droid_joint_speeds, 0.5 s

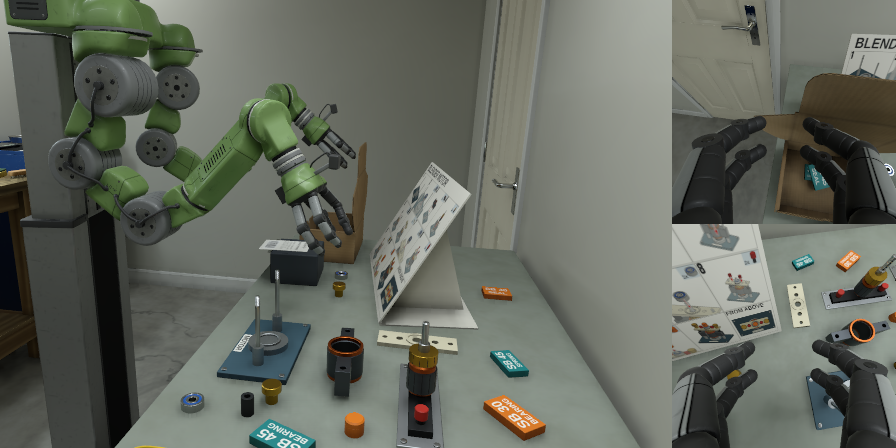R joints 10 -29 68 97 43 -131 143, 498 -289 167, 53 -17 -83, -30 -95 0, 63, tips 18 -40 147, 18 40 147, -18 39 146, -18 -40 147. L joints 13 -21 65 104 54 -121 123, 543 249 249, 76 -4 -65, -5 -100 0, 40, tips 18 28 146, 18 -28 146, -18 -28 147, -18 27 147. Torso joints 705. Base. Camera 474 -1178 432, 3 97 -26, 100 -2 3

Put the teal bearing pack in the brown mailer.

[0.65, 0.17, -0.04, -0.17, 0.17, 0.10, -0.35, 0.50, 0.000, 0.000, 0.000, 0.000, 0.000, 0.000, 0.000, 0.000, 0.000, 0.000, 0.000, 0.000, 0.00, 0.00, 0.00, 0.00, 0.00, 0.00, 0.00, 0.68, 0.000, 0.000, 0.000, 0.000, 0.000, 0.000, 0.000, 0.000, 0.000, 0.000, 0.000, 0.000, -0.001, 0.000, 0.000, 0.000]
